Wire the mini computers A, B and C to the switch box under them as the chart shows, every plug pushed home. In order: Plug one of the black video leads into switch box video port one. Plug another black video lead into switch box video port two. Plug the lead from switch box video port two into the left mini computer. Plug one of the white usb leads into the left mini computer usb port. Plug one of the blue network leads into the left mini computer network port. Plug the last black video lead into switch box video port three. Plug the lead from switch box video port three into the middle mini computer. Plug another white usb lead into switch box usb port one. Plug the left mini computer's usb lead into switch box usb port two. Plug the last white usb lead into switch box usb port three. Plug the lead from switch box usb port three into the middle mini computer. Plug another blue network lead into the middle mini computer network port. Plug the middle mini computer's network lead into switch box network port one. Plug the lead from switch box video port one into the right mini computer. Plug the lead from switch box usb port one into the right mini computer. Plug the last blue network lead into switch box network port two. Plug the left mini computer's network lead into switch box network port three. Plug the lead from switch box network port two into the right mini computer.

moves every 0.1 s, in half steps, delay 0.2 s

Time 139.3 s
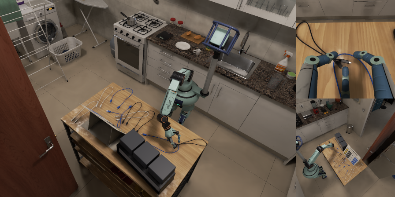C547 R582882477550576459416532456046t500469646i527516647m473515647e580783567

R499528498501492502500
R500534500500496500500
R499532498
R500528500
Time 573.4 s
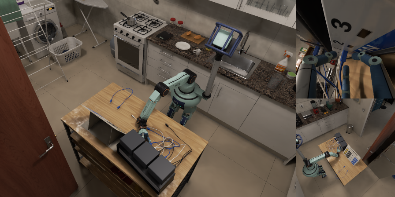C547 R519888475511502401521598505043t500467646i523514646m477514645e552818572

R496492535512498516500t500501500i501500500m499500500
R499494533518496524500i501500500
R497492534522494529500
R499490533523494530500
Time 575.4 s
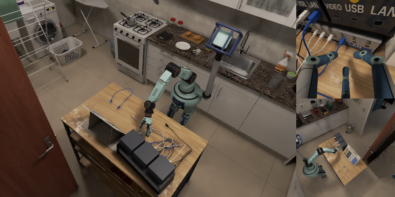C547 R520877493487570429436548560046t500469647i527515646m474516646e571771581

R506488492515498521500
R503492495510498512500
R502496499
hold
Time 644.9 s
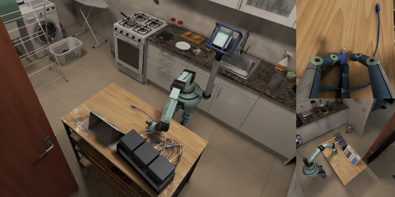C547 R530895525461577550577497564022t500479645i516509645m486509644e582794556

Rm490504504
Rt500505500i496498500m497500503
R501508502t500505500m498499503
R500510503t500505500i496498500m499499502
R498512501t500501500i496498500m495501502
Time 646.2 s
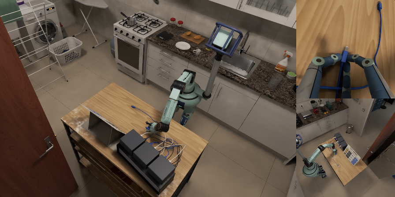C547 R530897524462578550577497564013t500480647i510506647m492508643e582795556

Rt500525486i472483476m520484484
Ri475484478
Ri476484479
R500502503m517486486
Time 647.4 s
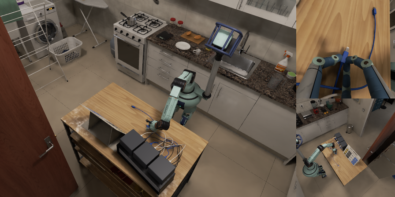C547 R530890525461577550577497564007t500482646i505505645m495506642e583791558

R500496500
R498476501496500501500
R493456504490498503500
R487448506483488504500
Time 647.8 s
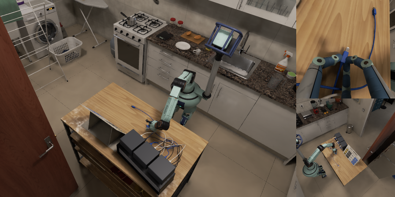C547 R530890525461577550577497564007t500482646i505505645m495506642e583791558

R481452506477480504500
R481464506473478502500
R481476503472476501500t500519490i483488486m512490491
R483482502472476501500
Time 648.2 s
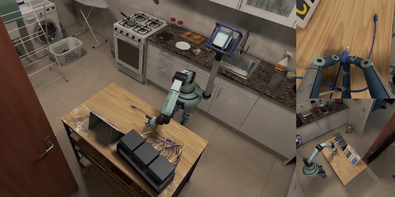C547 R527880525456581537571507570007t500482646i505505645m495506642e585777565

R486488502472476501500t500521489i480486484m514489489
R484490500470476499500t500523487i478485481m517487486
R486492499470478496500t500524486i477484480m518487485
R485496497470478496500
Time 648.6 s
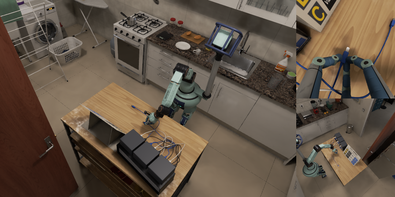C547 R523876525451586511558523578006t500482646i505505644m495506642e586765576

R485498497469478495500
R486500496469478495500
R486500493469478495500
R488502492469480495500
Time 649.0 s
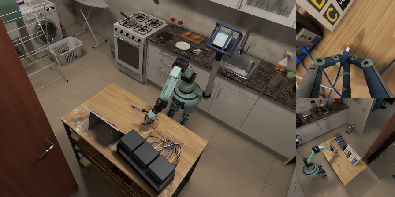C547 R520876524454587484546539580006t500483646i505505644m495506642e584760584

R487504490469480495500
R487506490468480496500
R488508489468480496500
R488508489466480497500
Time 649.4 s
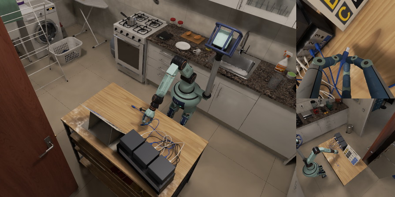C547 R517876521461582457535556575006t500483646i505505644m495506642e580759589

R490510488466482497500
R490512485466482497500
R490512482466482497500
R490514482468482496500
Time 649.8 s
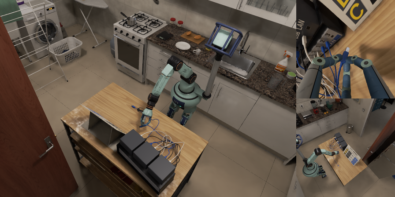C547 R515877518471569434527572564006t500483646i505505644m495506642e573763591

R490514482466482495500
R492514481466480495500
R492516478466480497500
R492516478467482499500
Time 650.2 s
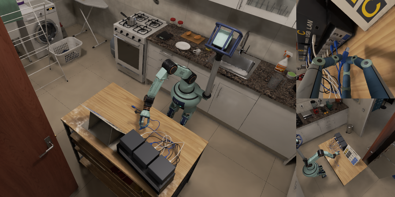C547 R514879513483552416522585548006t500483646i505505644m495506642e562772590

R492516475467480499500
R492518475467480499500
R491520474469480500500
R489520472470482505500
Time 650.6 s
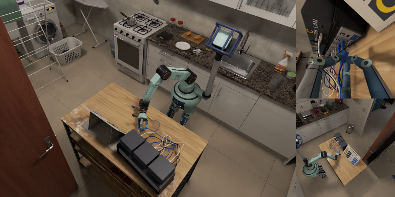C547 R512882507497530405517594529006t500483646i505505644m495506642e552787588

R489520472474484507500
R487520472482488507500
R486518475488494508500
R491510484494498505500t500521488i480485483m515488488
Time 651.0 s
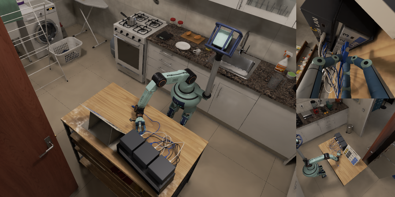C547 R511885502509511401513598512006t500483646i505505644m495506642e545806586

Rt500519490i483486486m512489491
Rt500517492i485488489m510491493
hold
Rt500517491
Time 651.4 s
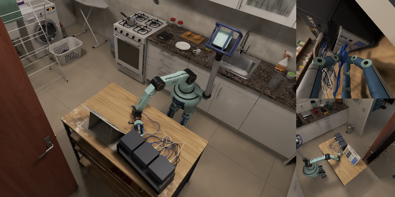C547 R509888497513504401508599506006t500483646i505505645m495506642e543813584

hold
hold
R490504488498500501500
R482506476498500504500
R483506477498500504500
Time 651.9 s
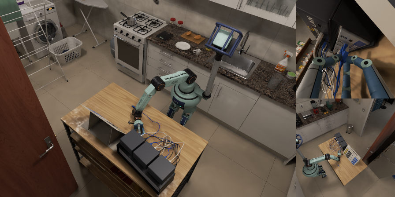C547 R509888497513504401508599506007t500482646i505505645m495507642e543813584

R488500486
R491500492
R492500494
R495500494
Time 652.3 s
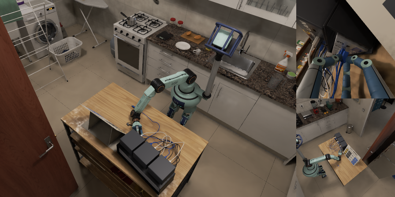C547 R505889493513504401506600504007t500482646i505505645m495507642e543818583

R496500495
R497500497
Rt500520489i482486486m513489490
Rt500522488i480485483m516487488
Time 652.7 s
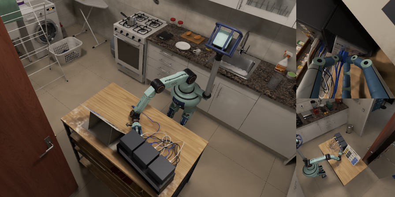C547 R504889492513503401506600504007t500482646i505505645m495507642e543819583

R497502497t500524486i478483480m518486485
hold
hold
R495500494
R491500489
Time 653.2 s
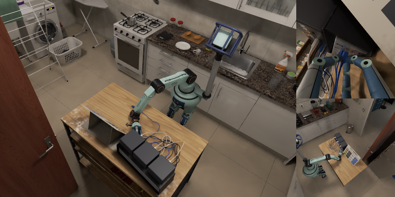C547 R504889492513503401506600504006t500483646i505505645m495506642e543819583

R488502486
R490502485
R487502482
R486502480
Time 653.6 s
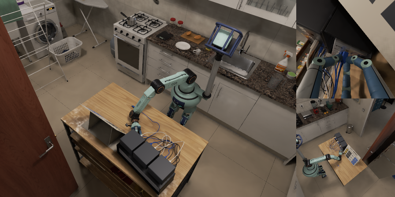C547 R503888491513503401506600504006t500483646i505505644m495506642e543821583

R490502485
Rt500523487i477484480
hold
hold
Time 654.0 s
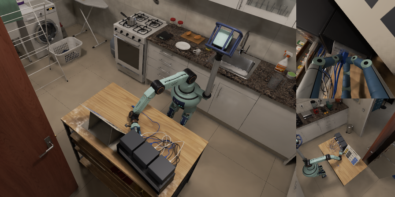C547 R502888490513503401506600504006t500483646i504506644m495507642e543822582

R492502491t500512494i488491491m510493493
R495502494t500499500i500499500m501500500
R497500497t500498500i502501500m499501500
R497500500t500497500i504502500m497502500
R501500502t500490500i514507500m490504501
R504500505t500484500i518508501m485506503
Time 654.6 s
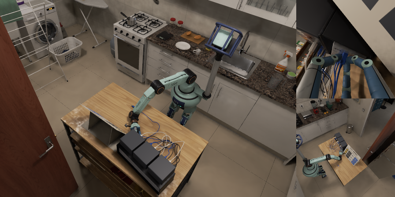C547 R501888490513503401506600504011t500480646i506507645m493508642e543822582

R504498507t500490500i518508502m485506503
R501498510t500498501i517506503m490504503
R501496523i514505502m494502502
R499494535501498502500t500502500i513503502
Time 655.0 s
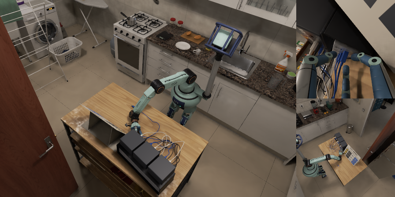C547 R502888491513503401506600504040t500467646i520514645m478514645e543821583

R497494539507498508500i506501501
R497494537513496518500i498499500
R497492534518496524500i494498500
R497490534522496529500
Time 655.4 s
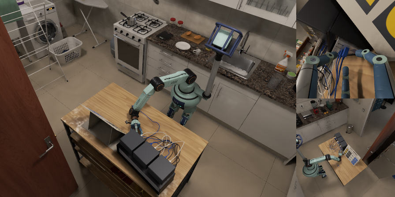C547 R502887498513507401502600508049t500469646i533517647m474515647e542816586

R498490531522494529500
R498488528522494529500
R500488524525496529500
R500486518525496529500
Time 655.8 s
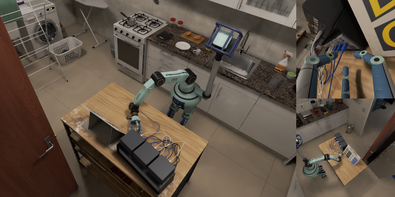C547 R501886505513525404481596522046t500469646i527516647m474515647e543804590

R503486513522494529500
R503486510522494529500
R502484506523496530500
R503484503523496530500
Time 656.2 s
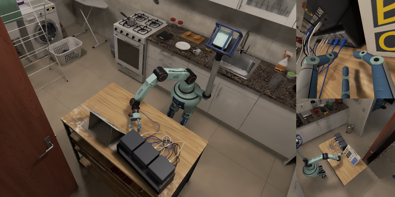C547 R502883510509543410460584536045t500469646i527515647m474515647e547792592

R504484502523496527500
R504484499523496527500
R505484496523496530500
R506482492523496530500
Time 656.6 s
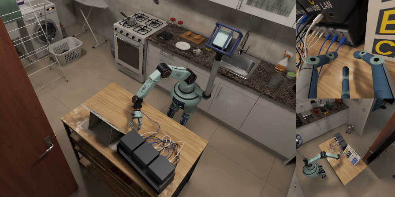C547 R502880511501559419442566547045t500469646i527515647m474515647e553782591

R506482492523496530500
R508484491522494529500
R508484491522496526500
R506482489522496526500
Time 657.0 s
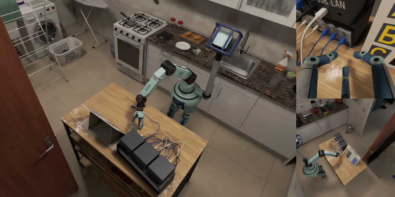C547 R503877510489570430427542554045t500469646i527515647m474515647e561773590

R506486489519496526500
R506488492517498523500
hold
R502496499503500503500
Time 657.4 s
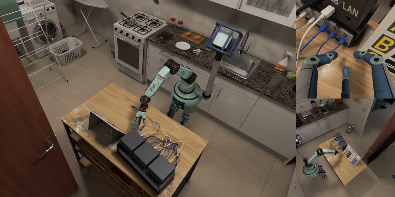C547 R504874508477577440420519556045t500469646i527515647m474515647e568768588

hold
hold
R500488513500506500500
R498478528500514500500
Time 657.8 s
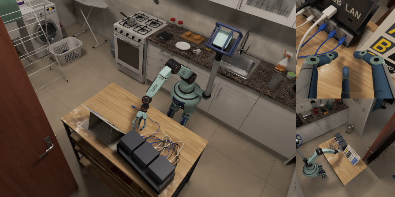C547 R504873508474577442419515557045t500469646i527515647m474515647e570767587

R497480542499524498500
R498490549500532497500
R499496551502534496500
R499500551502536496500
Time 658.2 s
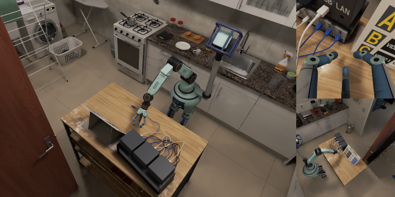C547 R503869515467577446427516567045t500469646i527515647m474515647e573763590

R499504551502538496500
R499504551502536499500
R499508551502536499500
R499510551500536500500
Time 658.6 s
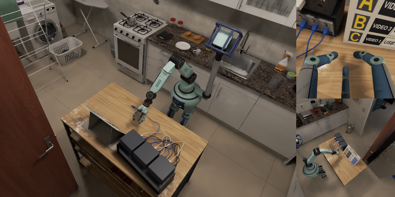C547 R502869526456579457448517584045t500469646i527515647m474515647e577759593

R500512552498536501500
R499510551498536504500
R497510552498536504500
R497512552500536503500
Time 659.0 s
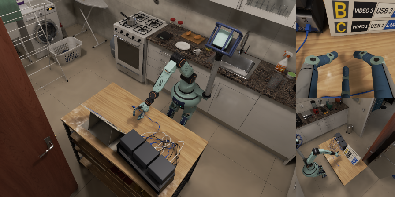C547 R502870537446578469472518594045t500469646i527515647m474515647e579756595

R499514551500536503500
R499514551501538504500
R496514548501536504500
R496514548503536503500
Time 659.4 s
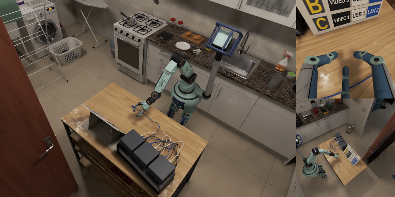C547 R501873549437576484498519598045t500469646i527515647m474515647e580756595

R495514549505536503500
R496516548507536502500
R497516545507536499500
R495516544509536498500
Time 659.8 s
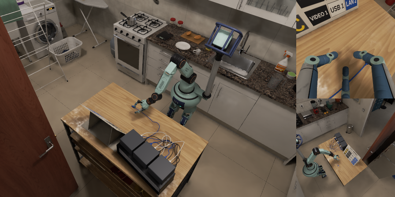C547 R500875561433575504524517596045t500469646i527515647m474515647e579757593

R494516542509536495500
R495516541509536495500
R494518539508536493500
R494520539506534492500
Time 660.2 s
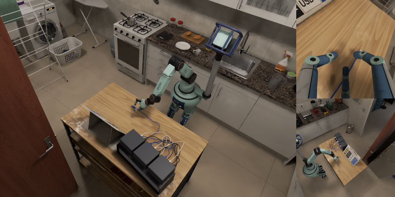C547 R499879571439575526549510586045t500469646i527515647m474515647e576761590

R494522536505532490500
R496522532503526492500
R497526527503518495500
R496528520503512495500
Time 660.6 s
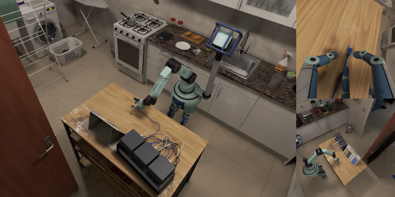C547 R499883579453577542569503572045t500469646i527515647m474515647e571766588

R498518510
R500506503502502499500
hold
hold
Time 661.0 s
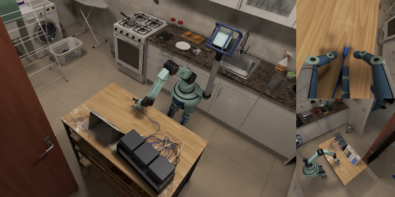C547 R499888583459578547575499567045t500469646i527515647m474515647e567770587

R497494500504492499500
R497492500507484496500
R500494500512476495500
R497498500516470494500
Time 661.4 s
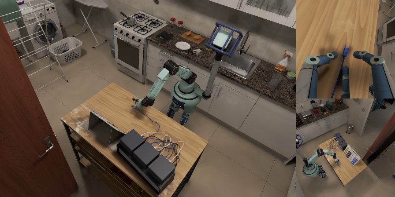C547 R498887583457577547572497569045t500469646i527515647m474515647e567770587

R497500500518468493500
R497502500518470490500
R497504500518470490500
R498506501519470492500
